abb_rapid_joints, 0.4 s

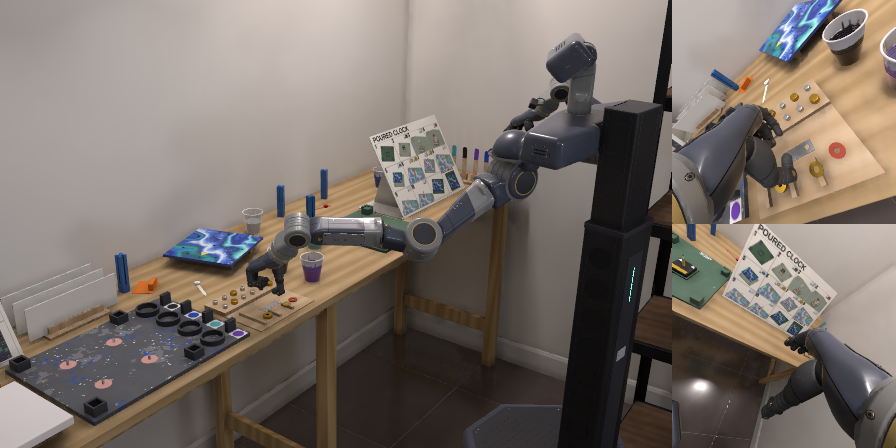R joints 80 88 -49 126 86 -98 42, 372 -277 262, 0 0 -100, 100 0 0, 96, tips 15 -12 123, 21 106 124, 4 106 125, -13 107 122, -28 104 102. L joints 73 70 -48 32 69 -64 -44, 466 707 41, 0 1 -100, -98 -19 0, 18, tips 16 -24 106, 17 -70 108, 6 -43 75, -10 -40 67, -21 -39 60. Torso joints 537. Base. Camera -948 1821 934, 67 -65 -36, -69 -72 0
T_ROB_R: MoveAbsJ [80.0,87.8,-49.4,126.2,86.0,-97.8,42.4], vmax, fine, tool0;
T_ROB_R: g_MoveTo 96.0;
T_ROB_R: Set_thumb [15.0,-12.1,123.1];
T_ROB_R: Set_index [21.1,105.7,124.2];
T_ROB_R: Set_middle [4.0,106.3,125.3];
T_ROB_R: Set_ring [-12.5,106.7,121.6];
T_ROB_R: Set_little [-28.1,104.4,102.2];
T_ROB_L: MoveAbsJ [73.1,69.8,-47.7,32.5,68.7,-64.1,-44.1], vmax, fine, tool0;
T_ROB_L: g_MoveTo 17.8;
T_ROB_L: Set_thumb [16.3,-23.8,106.5];
T_ROB_L: Set_index [16.8,-70.1,108.1];
T_ROB_L: Set_middle [6.0,-43.2,74.7];
T_ROB_L: Set_ring [-9.8,-40.3,66.7];
T_ROB_L: Set_little [-21.2,-39.1,59.7];
Set_torso [536.5];
Set_base [0.0,0.0,0.0];

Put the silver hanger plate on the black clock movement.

T_ROB_R: Set_thumb [14.9,-12.0,123.1];
T_ROB_L: MoveAbsJ [73.1,68.5,-47.7,32.5,68.5,-63.2,-44.9], vmax, fine, tool0;
T_ROB_L: g_MoveTo 17.9;
T_ROB_L: Set_thumb [16.4,-24.5,105.9];
T_ROB_L: Set_index [16.3,-70.3,108.1];
T_ROB_L: Set_middle [6.0,-43.2,74.9];
T_ROB_L: Set_ring [-9.8,-40.3,65.7];
T_ROB_L: Set_little [-21.4,-39.1,59.3];
